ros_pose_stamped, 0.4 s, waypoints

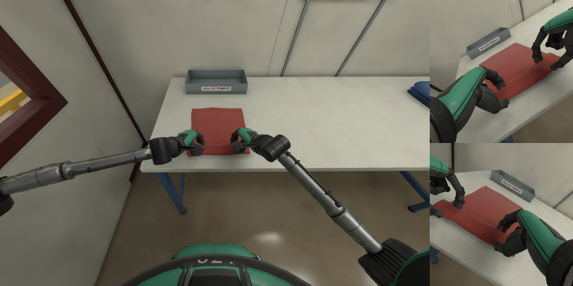R 501 -85 851, 17 27 -95, 97 13 21, 30, tips 15 25 124, 24 69 125, 6 70 125, -10 40 66, -22 39 60. L 491 63 852, 16 -28 -94, -97 14 -21, 29, tips 15 -25 124, 24 -69 125, 7 -69 125, -10 -40 66, -21 -39 60. Base. Head 0 46. Camera 114 0 1341, 64 0 -77, 0 -100 0
right_pose: {position: {x: 0.5013, y: -0.0849, z: 0.8515}, orientation: {x: -0.640, y: -0.751, z: -0.162, w: 0.024}}
right_gripper: {position: 0.0295}
right_thumb: {thumb_x: 0.0153, thumb_y: 0.0249, thumb_z: 0.1239}
right_index: {index_x: 0.0239, index_y: 0.0692, index_z: 0.1254}
right_middle: {middle_x: 0.0063, middle_y: 0.0697, middle_z: 0.1249}
right_ring: {ring_x: -0.0098, ring_y: 0.0401, ring_z: 0.0662}
right_little: {little_x: -0.0217, little_y: 0.0390, little_z: 0.0597}
left_pose: {position: {x: 0.4908, y: 0.0627, z: 0.8518}, orientation: {x: 0.634, y: -0.755, z: 0.163, w: 0.030}}
left_gripper: {position: 0.0293}
left_thumb: {thumb_x: 0.0146, thumb_y: -0.0249, thumb_z: 0.1240}
left_index: {index_x: 0.0235, index_y: -0.0689, index_z: 0.1251}
left_middle: {middle_x: 0.0065, middle_y: -0.0694, middle_z: 0.1250}
left_ring: {ring_x: -0.0099, ring_y: -0.0401, ring_z: 0.0663}
left_little: {little_x: -0.0214, little_y: -0.0392, little_z: 0.0597}
base: {forward: 0.0000, left: 0.0000, turn_left: 0.000}
head: {pan: -0.001, tilt: 0.799}

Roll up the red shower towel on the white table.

right_pose: {position: {x: 0.5017, y: -0.0845, z: 0.8251}, orientation: {x: -0.641, y: -0.750, z: -0.162, w: 0.028}}
right_gripper: {position: 0.0300}
right_thumb: {thumb_x: 0.0154, thumb_y: 0.0247, thumb_z: 0.1239}
right_index: {index_x: 0.0234, index_y: 0.0699, index_z: 0.1256}
right_middle: {middle_x: 0.0062, middle_y: 0.0705, middle_z: 0.1254}
right_ring: {ring_x: -0.0099, ring_y: 0.0406, ring_z: 0.0659}
right_little: {little_x: -0.0214, little_y: 0.0390, little_z: 0.0603}
left_pose: {position: {x: 0.4917, y: 0.0629, z: 0.8254}, orientation: {x: 0.634, y: -0.755, z: 0.163, w: 0.029}}
left_gripper: {position: 0.0297}
left_thumb: {thumb_x: 0.0145, thumb_y: -0.0245, thumb_z: 0.1241}
left_index: {index_x: 0.0235, index_y: -0.0692, index_z: 0.1252}
left_middle: {middle_x: 0.0065, middle_y: -0.0698, middle_z: 0.1248}
left_ring: {ring_x: -0.0097, ring_y: -0.0401, ring_z: 0.0668}
left_little: {little_x: -0.0209, little_y: -0.0398, little_z: 0.0595}
